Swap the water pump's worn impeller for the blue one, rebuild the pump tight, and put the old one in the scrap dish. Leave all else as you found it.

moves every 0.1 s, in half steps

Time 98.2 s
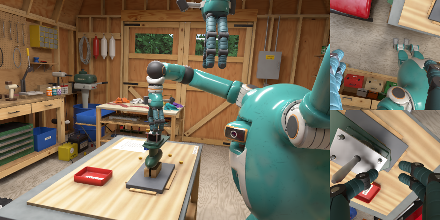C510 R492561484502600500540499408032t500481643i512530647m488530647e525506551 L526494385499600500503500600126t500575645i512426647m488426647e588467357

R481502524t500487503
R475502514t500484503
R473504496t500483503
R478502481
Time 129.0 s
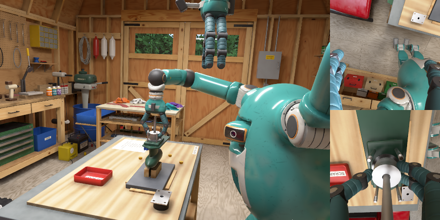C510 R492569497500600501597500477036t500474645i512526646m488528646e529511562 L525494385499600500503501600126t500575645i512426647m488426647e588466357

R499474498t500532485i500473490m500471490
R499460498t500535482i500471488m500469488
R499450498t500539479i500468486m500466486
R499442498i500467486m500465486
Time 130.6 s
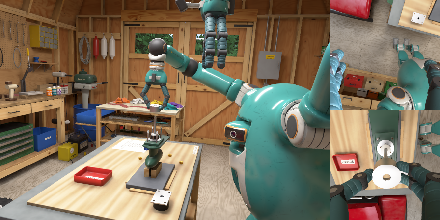C510 R491539492500600500597500477035t500475644i512526646m488528646e530497555 L526494385499600500503501600126t500575645i512426647m488426647e588467357

R480538426
R477564417
R477576419
R479586422
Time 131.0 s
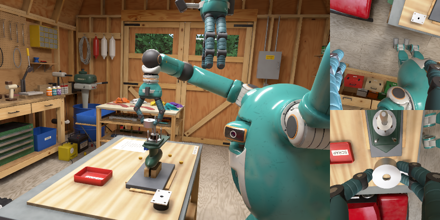C510 R487554475500600501597500477035t500475644i512526646m488528646e523502542 L525494385499600499503501600126t500575645i512426647m488426647e588467357

R481588428498500501500
R481592434
R482596436
R484598442
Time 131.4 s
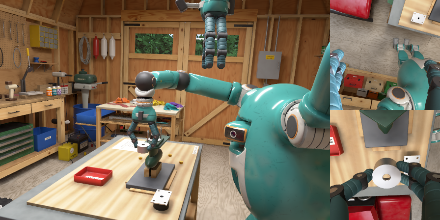C510 R483574460500600501597500477035t500475644i512526646m488528646e518513528 L525494385499600499503501600126t500575645i512426647m488426647e588467357

R486600446
R487604454
R489606459
R490602469498502501500
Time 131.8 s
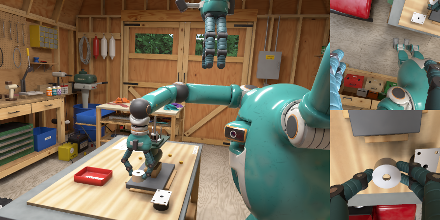C510 R481597450500600500597500477035t500475644i512526646m488528646e516526517 L525494385499600499503501600126t500575645i512426647m488426647e588467357

R494594479
R496574491
R499550496
R499532498
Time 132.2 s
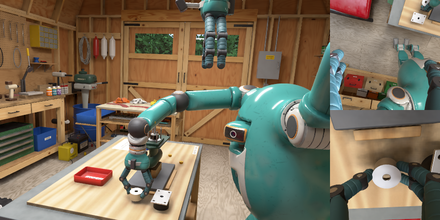C510 R480611448500600500597500476035t500475644i512526646m488528646e517535512 L525494385499600500503501600126t500575645i512426647m488426647e588467357

R502522499
R500510500
hold
hold
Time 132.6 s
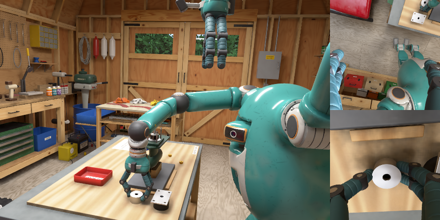C510 R480613448500600500597500476035t500475644i512526646m488528646e517537512 L526494385499600500503500600126t500575645i512426647m488426647e588467357

R500500500500498500500t500521492i500483495m500481495
R500500500500496500500t500499500i500499500m500499500
Rt500499500i500501500m500501500
R500500500500502500500t500498500i500502500m500503500
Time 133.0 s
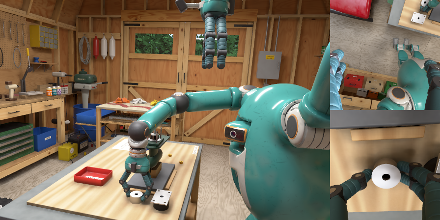C510 R480613448500600499598500478040t500472645i512528647m488530647e517537512 L525494385499600500503500600126t500575645i512426647m488426647e588467357

Rt500498500i500503500m500503500
R500496500t500494500i500507500m500506500
R500478500t500493501
R503456501i500504500m500502500
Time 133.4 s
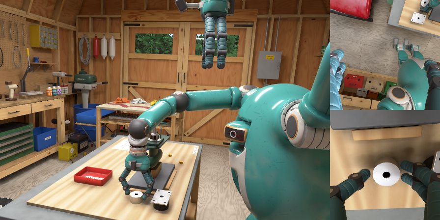C510 R480610448500600499597500477051t500466645i512534647m488535647e517536512 L525494385499600500503500600126t500575645i512426647m488426647e588467357

R509430507
R518412514
R523400521
R529398530
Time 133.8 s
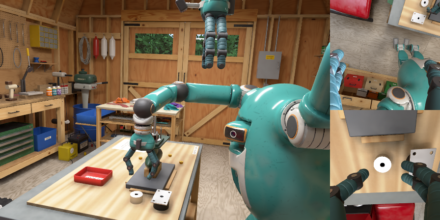C510 R484591452499600499597501477053t500465645i512534647m488535647e516525519 L525494385499600500503500600126t500575645i512426647m488426647e588467357

R528396541
R528400549
R527406558
R527412565
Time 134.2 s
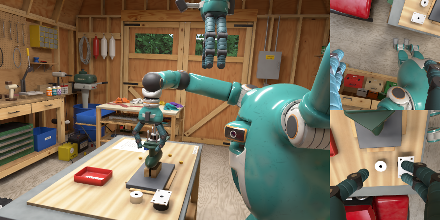C510 R490569464499600499597501477053t500465645i512534647m488535647e518512532 L525494385499600500503500600126t500575645i512426647m488426647e588467357

R524418574
R523426581
R520438591502500499500e536464576
R516452597e541472579
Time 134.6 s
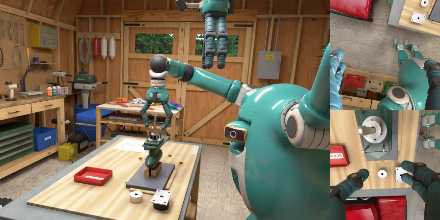C510 R494554482499600500597501477053t500465645i512534647m488535647e525504548 L525494385499600500503500600126t500575645i512426647m488426647e588467357

R506480594
R496504583
R487526550
R484532519
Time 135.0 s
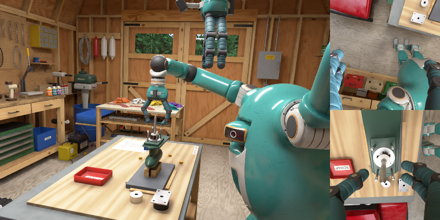C510 R493556497500600499597500477053t500465645i512534647m488535647e531504561 L525494385499600500503500600126t500575645i512426647m488426647e588467357

R490522502
hold
hold
R500500500
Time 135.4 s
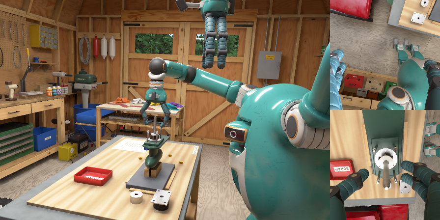C510 R492558497500600500597500477053t500465645i512534647m488535647e530506561 L526494385499600500503500600126t500575645i512426647m488426647e588467357

R498502501500502500500t500504500i500496500m500496500
R497510499497510499500t500505500i500495500m500495500
R499520498494518500500t500505500i500495500m500495500
R500526500494524500500t500504500i500495500m500495500
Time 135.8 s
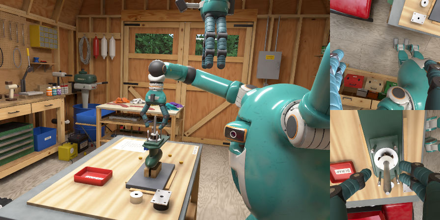C510 R492561496500600497595499468043t500469646i512530647m488530647e530507562 L525494385499600500503500600126t500575645i512426647m488426647e588467357

R500528500494524500500t500509498i500493499m500493499
R499526498496516500500t500502500i500498500m500497500
R500524500498508501500
R500522500
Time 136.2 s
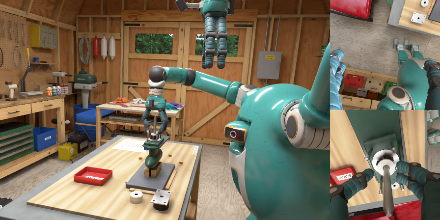C510 R492566496499600495591499458037t500473645i512526647m488526647e531509564 L525494385499600500503500600126t500575645i512426647m488426647e588467357

R500520500
R500512500
hold
hold
R500500500500498500500t500504500i500495500m500496500
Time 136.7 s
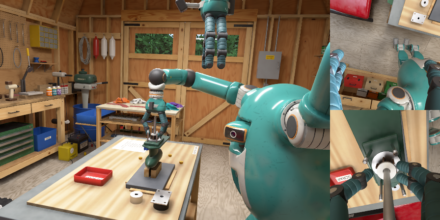C510 R492568496499600495591499458037t500472645i512527647m488527647e530511564 L525494385499600500503500600126t500575645i512426647m488426647e588467357

Rt500505500m500495500
Rt500505500i500495500m500495500
Rt500505500i500495500m500495500
Rt500505500i500499500m500495500
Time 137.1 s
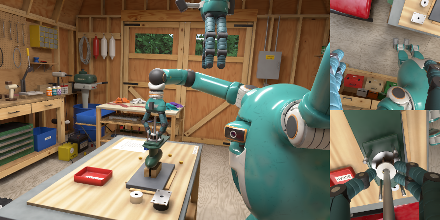C510 R492568496499600495591499459027t500478646i512523647m488521647e530511564 L525494385499600500503500600126t500575645i512426647m488426647e588467357

Rt500505500m500495500
Rt500502499i500497499m500499499
Rt500504498i500493498m500496498
R500498500t500506498i500492498m500495498
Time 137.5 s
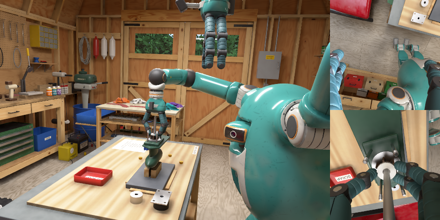C510 R492568496499600495591499459025t500479645i512522647m488520647e530511564 L525494385499600500503500600126t500575645i512426647m488426647e588467357

R500478500502500499500t500506498
R500456500506500498500
R499438498507500497500t500505498i500495498
R499430498506500500500t500504499i500496499m500497499
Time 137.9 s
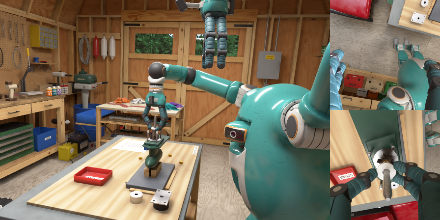C510 R492560496500600498591499458024t500480645i512521647m488520646e530507561 L525494385499600500503501600126t500575645i512426647m488426647e588467357

R500438500504500500500
R500452500
R500474500
hold
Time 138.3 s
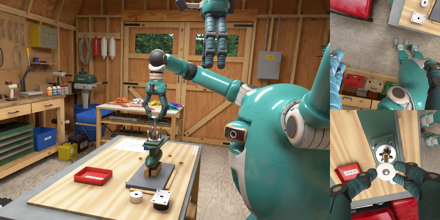C510 R492549496500600500591500459024t500479646i512521647m488520646e531502559 L525494385499600500503501600126t500575645i512426647m488426647e588467357

hold
hold
hold
R500480500
R504464505
